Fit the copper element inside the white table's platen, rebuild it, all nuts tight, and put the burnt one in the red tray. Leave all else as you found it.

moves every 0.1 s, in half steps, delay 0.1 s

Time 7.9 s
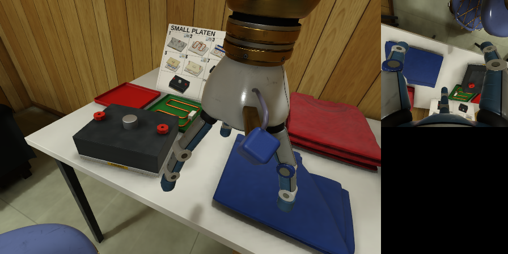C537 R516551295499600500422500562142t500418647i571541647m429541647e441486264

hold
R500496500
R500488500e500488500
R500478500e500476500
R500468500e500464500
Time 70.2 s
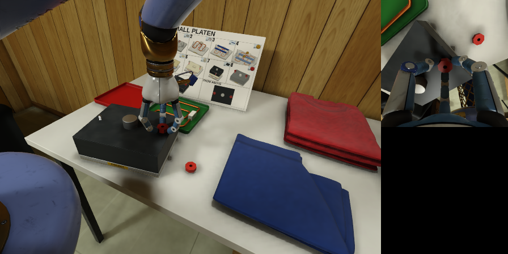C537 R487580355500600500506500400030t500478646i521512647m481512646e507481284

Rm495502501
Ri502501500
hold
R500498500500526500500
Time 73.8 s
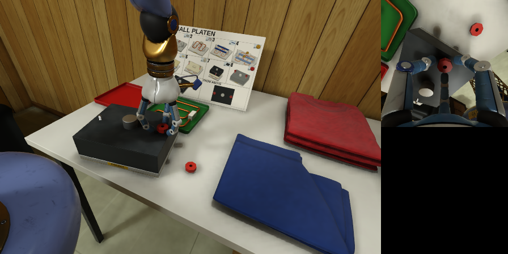C537 R487580355500600500476500403040t500472647i525514646m476514647e458453313

hold
Rt500503500i498499500m502498500
Rt500505500i496498500m504497500
Rt500505500m504497500
Rt500505500i496498500m505497500
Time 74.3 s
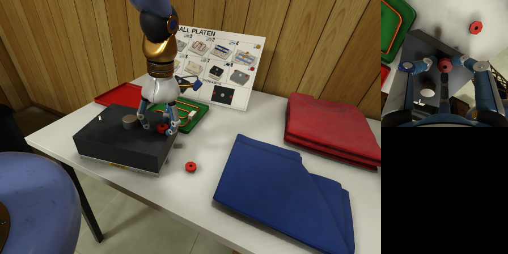C537 R487580355500600500475500403034t500476647i523513646m478512647e458453314

Rt500505500i496498500m505498500
Rt500505500i496498500m505498500
Rt500501499i499499499m502499499
Rt500506497i492495496m508495496
Rt500512494i485491492m515491491
Rt500516493i481489490m519489489
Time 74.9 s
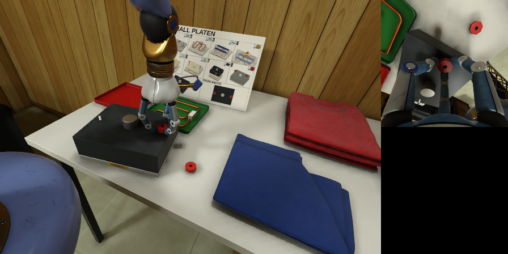C537 R487580355500600500475500403026t500479646i519511646m482510647e458453314

R500498500500492500500
R502498499500452500500
R501498497500408500500
R502498499500386500500m519491490
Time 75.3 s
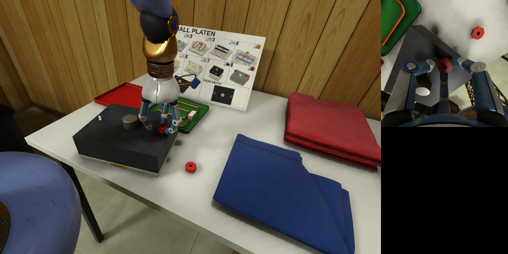C537 R487580355500600500499500400024t500481646i518511646m482509646e459453313

R502498499500382500500
R500498500500382500500e532502479
R501498502500382500500
R503498501500382500500i484488490m519492490
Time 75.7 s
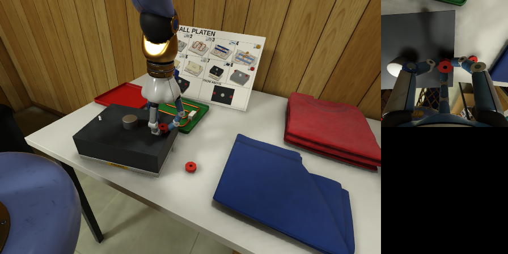C537 R487580354500600500576500435024t500481646i518512646m482509646e465453309

R501498502500382500500
R501498502500382500500e534506478
R502498504500382500500
R502498504500382500500
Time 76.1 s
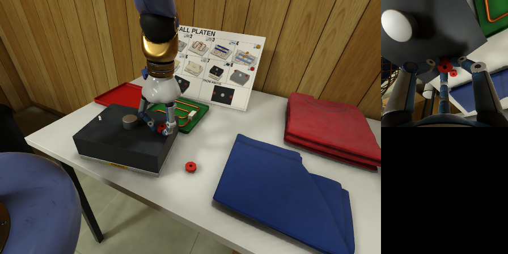C537 R487580354500600499596500528024t500481646i518511646m482509646e473455304

R500498504500384500500
R499498503500384500500e534510478
R499498503500382500500
R497498504500382500500i484488491m520493490
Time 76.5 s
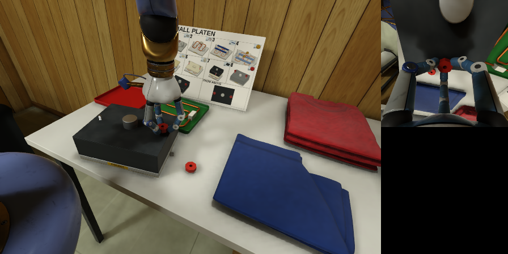C537 R487580354500600499550501587024t500481646i518511646m482509646e478456301

R497498504500382500500
R497498504500382500500e538520478
R496498502500382500500
R496498502500382500500
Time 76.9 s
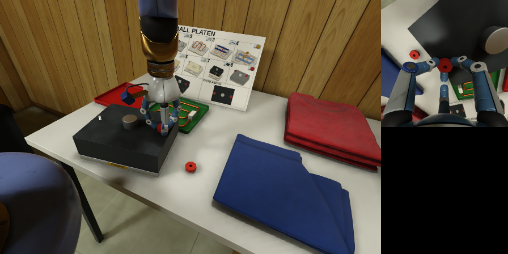C537 R487580355501600500465501594024t500480646i519511646m483509646e485460297

R496498502500382500500
R496498500498384501500e538528478
R496498500498384501500
R496498500500382500500
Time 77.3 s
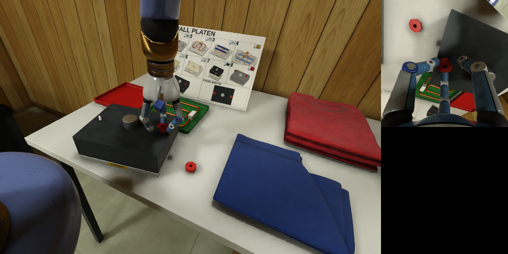C537 R487580355500600500406500533024t500480646i519510646m483509646e493465292

R496498497500382500500e532530479
R496498497500382500500
R497498499500382500500
R499498498499382498500e527534483
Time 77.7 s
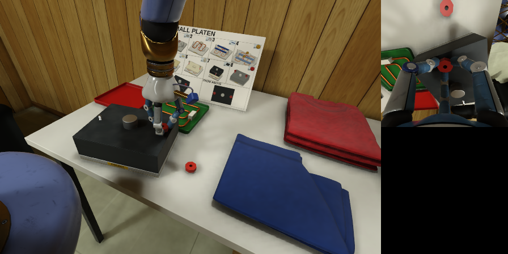C537 R487580355500600501415500448024t500480646i519510646m483510646e500471288

R499498498497382499500
R499496498498382501500
R502496499500392500500i482489490m517491491e521530484
R502494499500432500500
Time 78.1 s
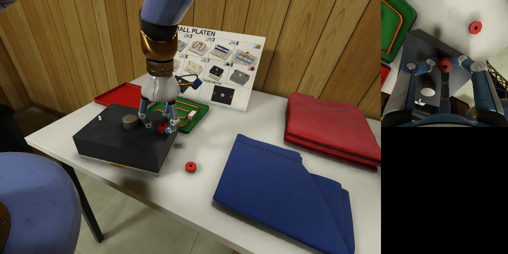C537 R486579355500600500485500401024t500481646i520510646m484510646e505478285

R502492499500474500500
hold
R500496500
Ri481490490
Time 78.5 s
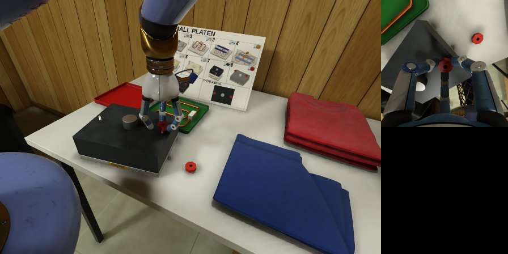C537 R486578355499600500506500400024t500481646i520510646m484510646e507480284

hold
hold
R503486501500504500500
R506476503500510500500
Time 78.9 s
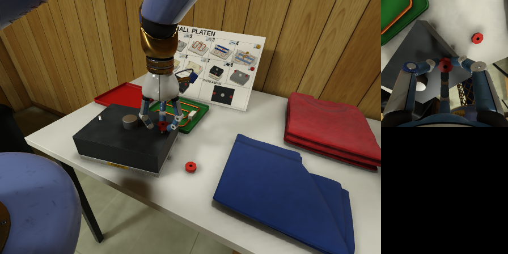C537 R487578355499600500505500400024t500481646i520511646m484510646e507480284

R524478515500542500500
R545488531500576500500t500510496i486493494m511493495
R561494538500596500500t500511495i485492493m511493494e493500526
R567496542500606500500t500512494i483491491m514492493e495504530
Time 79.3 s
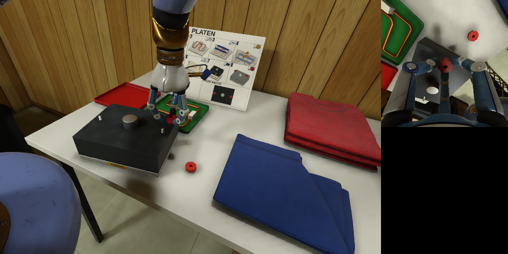C537 R495574361499600500458500409025t500481646i519511646m483510646e505478286

R567498542502608499500t500514493i482490490m516491491e493504535
R566500545502608499500i481489490m517490491e491506539
R565502543502608499500e491510543
R564506541502608499500e493516547
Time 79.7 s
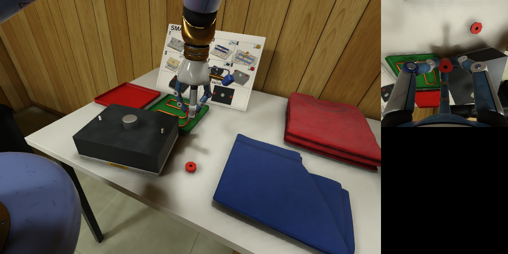C537 R508574369499600500409499459024t500481646i519511646m483510646e504479292

R557526536501608497500e495524546
R545550531501608497500
R532566522502608499500
R520574512502608499500
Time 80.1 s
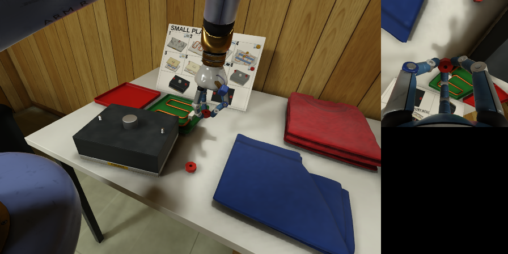C537 R519582376500600500408500538024t500481646i519511646m483510646e503484302

R510576506502606499500
R505572504502596499500e497528529
R500558500502560499500e501526520
R502540499502524499500e503520510
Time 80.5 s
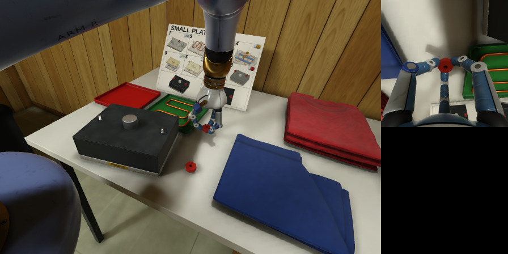C537 R521597377500600500456500590024t500481646i519511646m483510646e502491310

R499520498e502510504
Rt501509496i486492493m512494494e501504502
hold
hold
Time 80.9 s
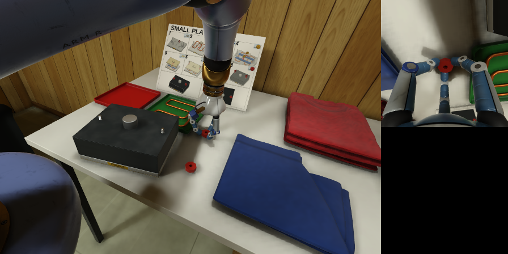C537 R521601377500600500461500592024t500481646i519511646m483510646e502494311

Rt500507497i489494495m509495496
R500498500t500503499i496498499m503498499
Rt500499500i501500500m499500500
Rt500499500i501501500m499501500
Rt500498500i501501500m499501500
Rt500498500i502501500m498501500
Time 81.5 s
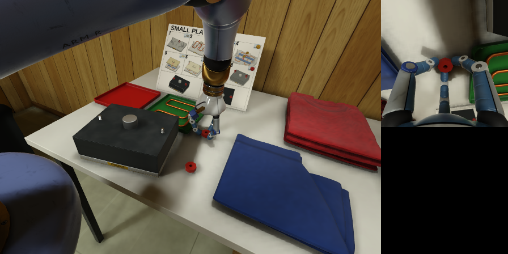C537 R521601377500600501461500592029t500479646i521512647m481511647e502494311

Rt500494500i505503500m495503500
Rt500493500i506503500m493504500
Rt500494500i503502500
hold
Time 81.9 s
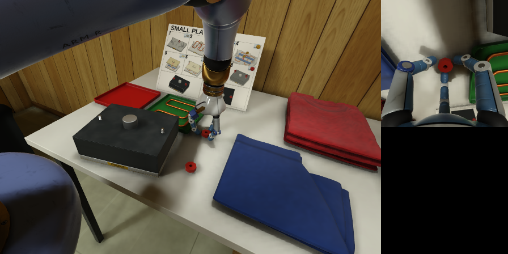C537 R521601377500600501461500592040t500473647i526515647m476514647e502494311

R500496500t500498500i501500500m498501500
R500476500t500494500i504502500m495503500
R500452500500496500500
R496424497500484500500
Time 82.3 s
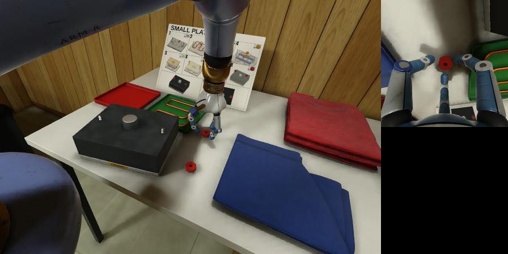C537 R521598377500600501460500592048t500468647i528516647m472516647e502492311

R492406497498472501500i502501500
R483398493497468499500
R469402492498466501500e486444469
R442424483498464501500e484446465
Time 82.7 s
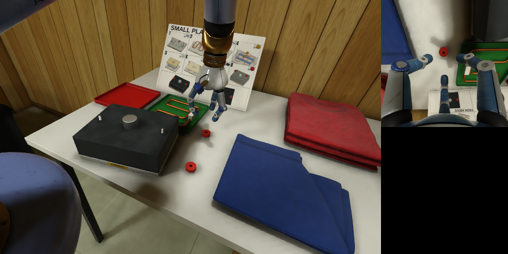C537 R519578376501600500443500582054t500465647i530517647m470518647e499481306

R420454476498464501500
R403478474498466501500
R398494472498466501500
R396500469498464501500
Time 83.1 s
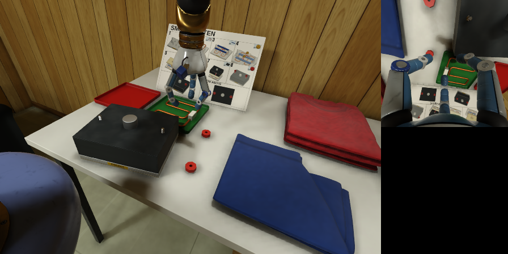C537 R501569371501600500424501565054t500465647i530517647m470518647e494470299

R394500470499464503500
R394502470499466503500
R397504470499466503500e478478498
R404508476499468503500e483486502
